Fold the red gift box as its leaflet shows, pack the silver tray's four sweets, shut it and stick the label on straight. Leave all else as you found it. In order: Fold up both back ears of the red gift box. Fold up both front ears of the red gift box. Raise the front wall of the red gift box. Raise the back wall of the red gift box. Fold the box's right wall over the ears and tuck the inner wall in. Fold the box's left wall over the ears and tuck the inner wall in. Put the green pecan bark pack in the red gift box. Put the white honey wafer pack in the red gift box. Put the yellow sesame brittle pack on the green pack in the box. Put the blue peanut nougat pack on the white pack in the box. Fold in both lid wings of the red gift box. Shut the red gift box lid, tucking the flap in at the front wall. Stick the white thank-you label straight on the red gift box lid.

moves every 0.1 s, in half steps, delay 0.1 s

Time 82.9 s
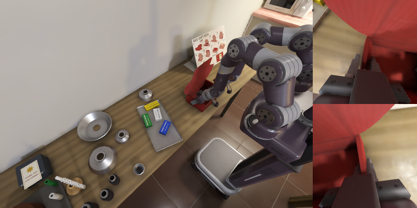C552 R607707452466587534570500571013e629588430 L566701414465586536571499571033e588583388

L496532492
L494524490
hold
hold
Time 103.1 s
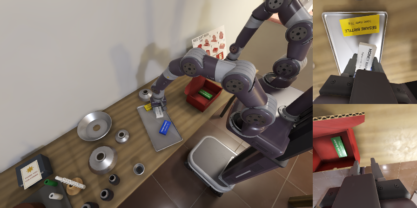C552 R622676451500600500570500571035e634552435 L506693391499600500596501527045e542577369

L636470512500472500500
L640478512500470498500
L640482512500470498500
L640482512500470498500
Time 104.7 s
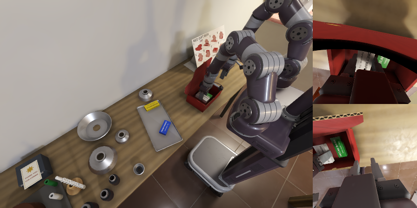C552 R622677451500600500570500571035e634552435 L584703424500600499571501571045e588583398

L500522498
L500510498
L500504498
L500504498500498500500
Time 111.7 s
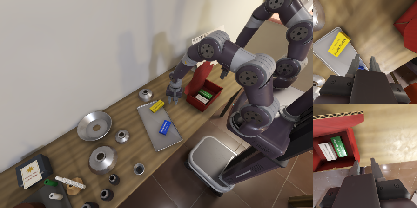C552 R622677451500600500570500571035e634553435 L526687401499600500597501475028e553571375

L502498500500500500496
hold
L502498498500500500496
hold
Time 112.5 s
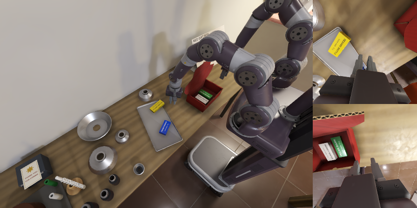C552 R622677451500600500570500571035e634553435 L526687401500600500597500475012e553571375

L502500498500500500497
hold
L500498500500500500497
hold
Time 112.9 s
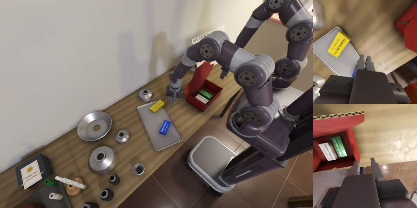C552 R622676451500600500570500571035e634553435 L526687401500600500597500475000e553571375

L500498498500500500540
L476506504504514500540
L438518513508534496540
L408526519510546494514
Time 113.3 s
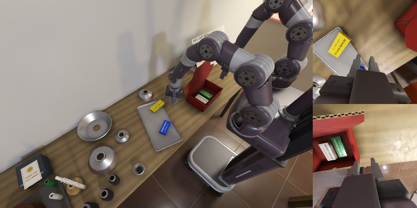C552 R622676451500600500570500571035e634553435 L523688402500600501595500468041e549574374

L398528519510550494500
L408524517510546496500
L428518513510538498500
L454510509506526500500
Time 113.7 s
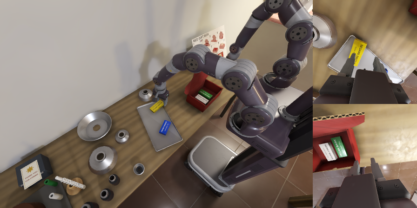C552 R622677451500600500570500571035e634552435 L503694406506600506579499439055e538588373

hold
hold
L502502500502500500500
L502524502502502500500
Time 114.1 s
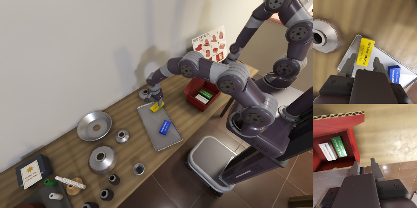C552 R622676451500600500570500571035e634552435 L499695407507599507574500432055e537591373

L500546502500504500500
L502552502500506502500
L502542500
L504524500502502502500
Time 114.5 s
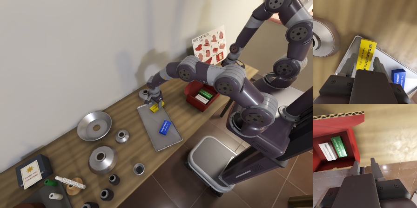C552 R622677451500600500570500571035e634552435 L499704407507599507571500430055e535598374

hold
hold
L500498498500500500500
L500498498
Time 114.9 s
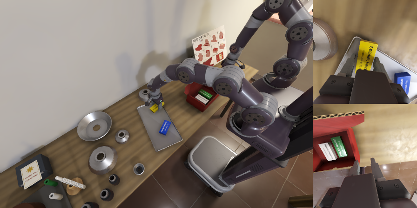C552 R622676451500600500570500571035e634552435 L499706407507599508571501430055e535599374

hold
L502498500500500500496
hold
L502498498500500500496
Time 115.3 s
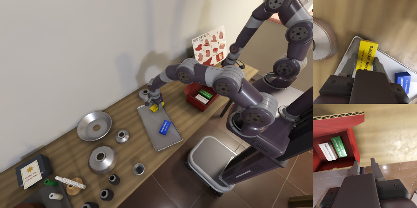C552 R622676451500600500570500571035e634552435 L499706407507599508571501430051e535600374

hold
L502498498500500500496
hold
L502498500500500500496
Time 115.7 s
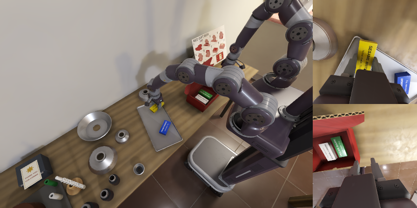C552 R622676451500600500570500571035e634552435 L499706407507599508571500430044e535599374

hold
L502498500500500500496
hold
L502490498500500500505
L502456498494500506500
L510422496488494510500
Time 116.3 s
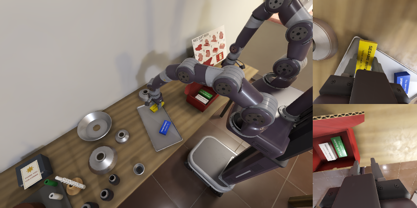C552 R622677451500600500570500571035e634552435 L499703407506600506571501430044e536596375

L548412487488472510500
L590428477490448506500
L620450470494430502500
L630470468496422498500
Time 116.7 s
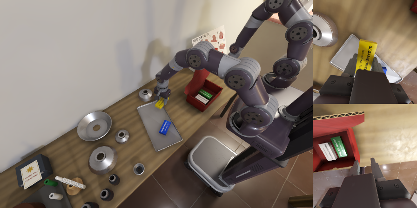C552 R622676451500600500570500571035e634552435 L514688404499600501590501456044e547576375

L636480468498418498500
L634482470498420498500
L638482472498420498500
L636482482500422498500
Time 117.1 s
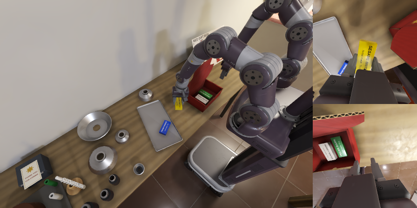C552 R622677451500600500570500571035e634553435 L542685398499600500599501512044e562565374

L630486512500432498500
L621490544500446498500
L607496575500460498500
L599498595500470498500
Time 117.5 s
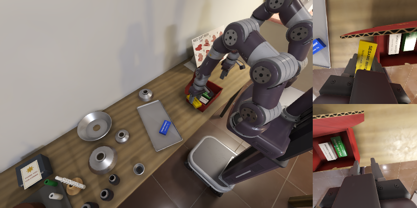C552 R622676451500600500570500571035e634553435 L566683405499600500587501550044e578562380

L595498601502474498500
L595500601502474498500
L595508599502474498500
L589520593502478498500
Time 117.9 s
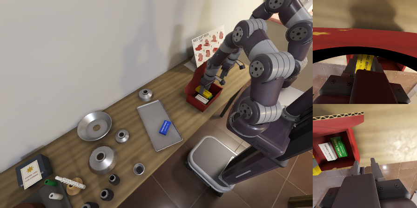C552 R622676451500600500570500571035e634553435 L586684426499600499576501565044e590567390

L565550569502484498500
L539578539502490500500
L516578514
L504560502
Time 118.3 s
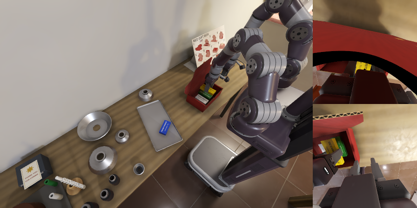C552 R622677451500600500570500571035e634553435 L595697436499600499570501571044e596581399

L500536498
L500522498
hold
hold
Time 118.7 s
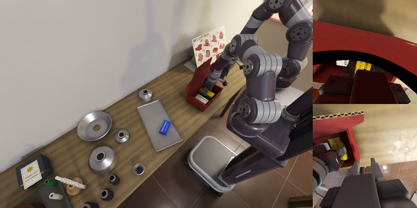C552 R622677451500600500570500571035e634553435 L595702436499600500570501571044e596586401

hold
L500500498500500498510
L500500498500500498509
hold
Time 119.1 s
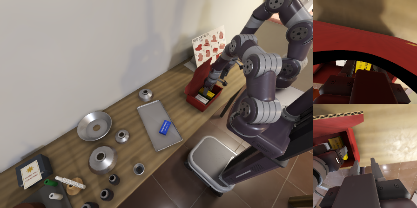C552 R622677451500600500570500571035e634553435 L595703437500600500570500571054e596586401

hold
L500492496
L500456496
L496420492502500500500
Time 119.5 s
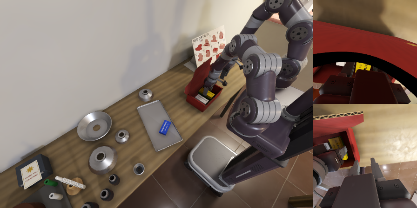C552 R622677451500600500570500571035e634553435 L595699436500600500570500571053e596583400

L476408472502502500500
L449416445500506500500
L427448419498510500500
L413480405498512500500
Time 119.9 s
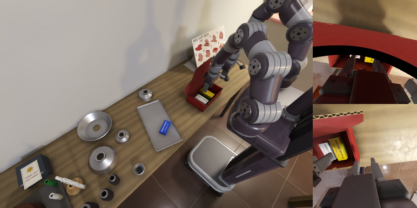C552 R622677451500600500571500571035e634553435 L586684427500600501573499568053e590567390

L409496399498512500500
L407500399500514500500
L405502399500520500500
L405508401498528502500
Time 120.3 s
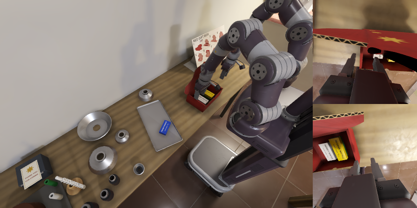C552 R622677451500600500571500571035e634553435 L567684407501600501580498560053e577563380

L401516405498542502500
L397522411500554502500
L395526415500562502500
L395528417500566502500
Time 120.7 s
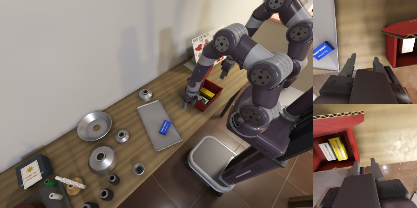C552 R622677451500600500570500571035e634553435 L545688389501600501596498528053e561565371

L395528415500568502500
L399528417500566502500
L407524425500560502500
L417522433498552504500
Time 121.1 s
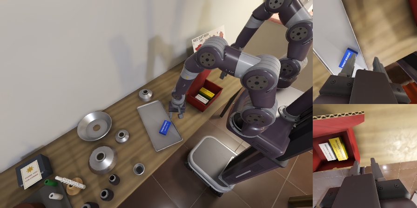C552 R622676451500600500570500571035e634553435 L525694373502600501598498483053e546572360

L431518447498542504500
L449514459500534502500
L472506476500520502500
L490500490
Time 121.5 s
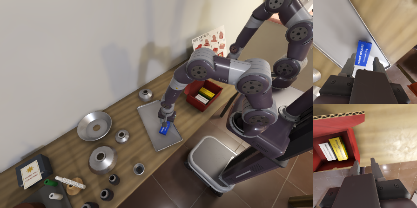C552 R622676451500600500570500571035e634553435 L513697364501600501591499460053e539576354

L500498498
hold
L502502500
L500522498
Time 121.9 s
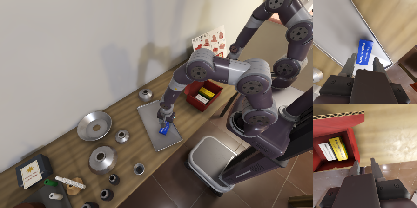C552 R622676451500600500570500571035e634553435 L513697364501600500591500459053e539576354

L498544498
L496548498498498502500
L498538498
L500520500
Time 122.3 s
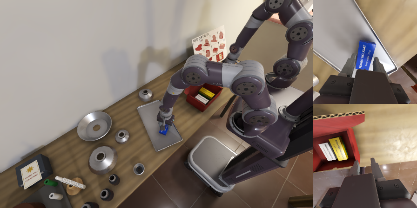C552 R622676451500600500570500571035e634553435 L512706364500600499592499460053e536584355

hold
hold
L502498498
hold
hold
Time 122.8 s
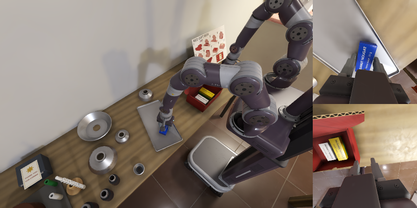C552 R622676451500600500570500571035e634553435 L512707364500600500592500460053e536585355

L502498500500500500496
hold
L502498500500500500496
L502498500500500500496
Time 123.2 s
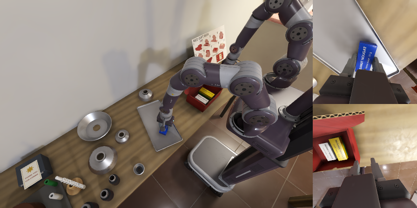C552 R622676451500600500570500571035e634553435 L512707364500600499592500460048e536585355

L502498498500500500496
L502498498500500500496
hold
L500498500502500500496
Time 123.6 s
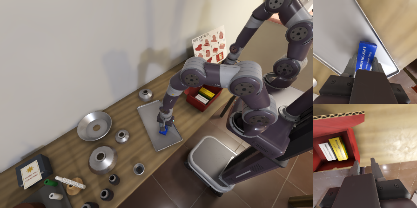C552 R622676451500600500570500571035e634553435 L512707364500600499592500460045e536585355

L500498500502500500505
hold
L504476500
L506434502500498500500
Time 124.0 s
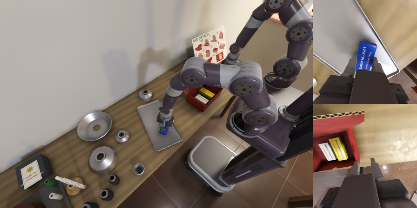C552 R622677451500600500570500571035e634553435 L512706364500600500592500460044e536583355

L526410520500484500500
L565418547500462500500
L597440571498442500500
L611462580498434498500
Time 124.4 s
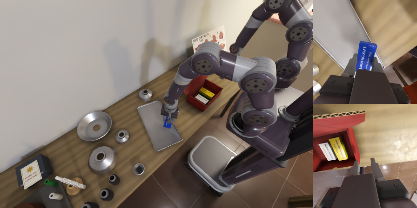C552 R622676451500600500570500571035e634553435 L524690373499600500599501483044e548568359

L615476584500430498500
L617480586502430498500
L617480586502430498500
L617480586502432498500
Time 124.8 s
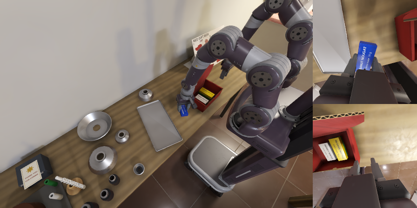C552 R622677451500600500570500571035e634553435 L547686391499600500595501532044e564563371

L613482590502440498500
L607488597502452498500
L601496603500464498500
L599504607500472498500
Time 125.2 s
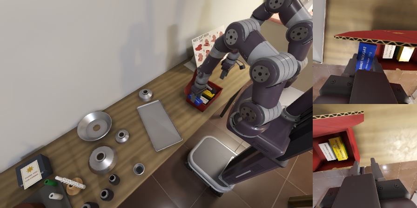C552 R622676451500600500570500571035e634553435 L569683410499600499577501563044e580563382

L583528593502480498500
L559564563504486498500
L532582534
L514574512502498500500
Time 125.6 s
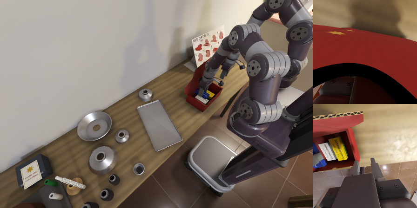C552 R622677451500600500570500571035e634553435 L582694425500600499570500571044e587575393

L504552502
L500532498
L500516498
hold
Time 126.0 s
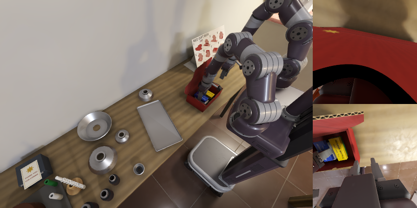C552 R622677451500600500570500571035e634552435 L583702425500600500570500571044e587581396

hold
hold
L500498498
hold
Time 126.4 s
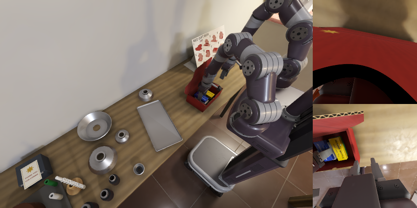C552 R622677451500600500570500571035e634553435 L583702425500600500570500571044e587582396

hold
hold
L500500498500500500510
L500500498500500500508
hold
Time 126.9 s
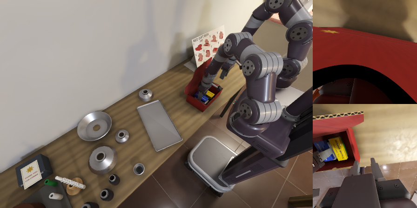C552 R622677451500600500570500571035e634553435 L583702425500600500570500571055e587582396

L500498498
L500484498
L500450498
L498418494
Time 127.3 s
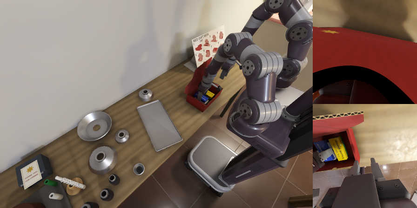C552 R622677451500600500570500571035e634553435 L582700425500600500570500571052e587578395

L496400484
L486406466
L469434434
L457462411
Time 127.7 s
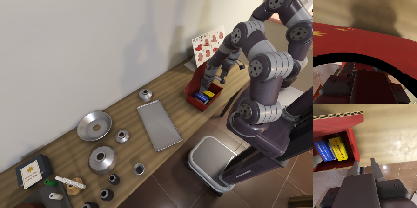C552 R622677451500600499571500571035e634553435 L580681421500600501570500571052e586563384

L457476407
L463482416
L469486432
L479490452498502500500
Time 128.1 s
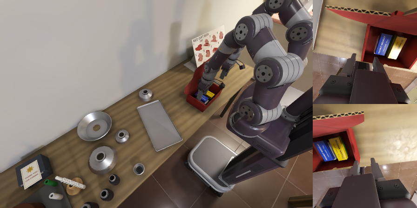C552 R622677451500600500571500571035e634553435 L572677404500600501570499571052e581556374

L490496474
hold
hold
L502498498
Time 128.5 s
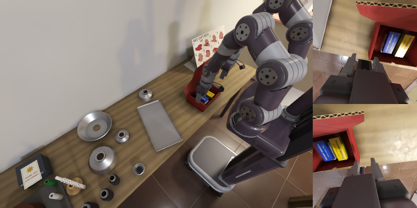C552 R622677451500600500570500571035e634553435 L570676399500600500571500570052e580555373

hold
hold
R500498496 L500498496
L500498496
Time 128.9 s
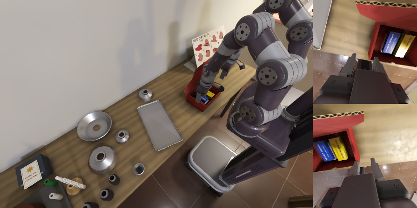C552 R622676451500600500570500571035e634553435 L570676399500600500571500570052e580555373

hold
hold
B498498500
B490491501
B478480502
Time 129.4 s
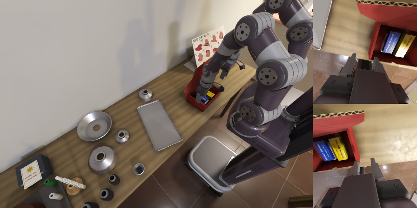C552 R623677451501600500570500571035e636552435 L571676399501600500571500571052e582555373

B467471502
B462467502
B465470502
B475478502
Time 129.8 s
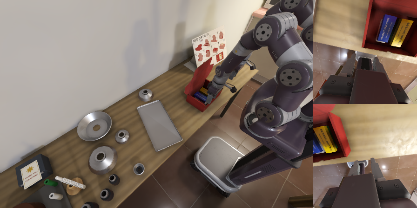C552 R644676449500600500570500571035e654552433 L592675397499600500571501571052e601555371

B488489501
hold
hold
hold
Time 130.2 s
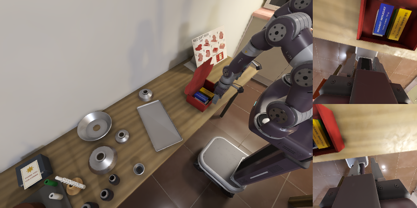C552 R645677449500600500570500572035e658553433 L593676397500600500570500571052e605555371

hold
hold
hold
hold
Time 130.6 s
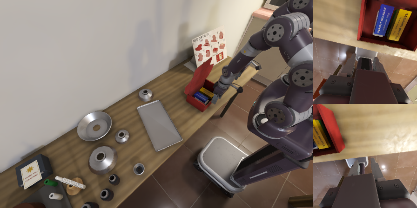C552 R646676449500600500570500572035e658552433 L594676397500600500570500571052e605555371

hold
R470476508498470500504 L466478504502528496488
R442454517494440502500 L432456509502558494500
R424440523492424502500 L410444513504574492500
